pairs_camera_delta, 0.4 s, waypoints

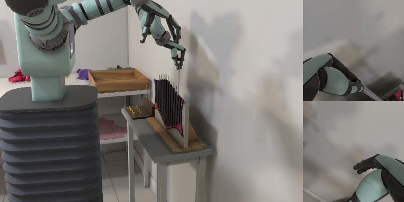R 24 -179 915, 0 96 30, 99 -4 14, 81, tips 13 -10 103, 18 89 104, 3 90 105. L 111 -139 1263, 10 96 27, -92 19 -35, 0, tips 13 -35 105, 14 -45 106, 6 -37 56. Base. Camera 581, 0 -96 -29

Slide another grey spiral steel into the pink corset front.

R: position x=+0 y=+0 z=+0 rotation rx=-0.1 ry=+0.0 rz=+0.0 thumb thumb_x=+0 thumb_y=+0 thumb_z=+0 | L: position x=+3 y=+69 z=+28 rotation rx=+0.0 ry=+0.1 rz=+0.0 grip=+1 thumb thumb_x=+1 thumb_y=-9 thumb_z=-2 index index_x=+1 index_y=+7 index_z=-2 middle middle_x=+0 middle_y=+0 middle_z=+0 | base forward=+0 left=+0 turn_left=+0.0
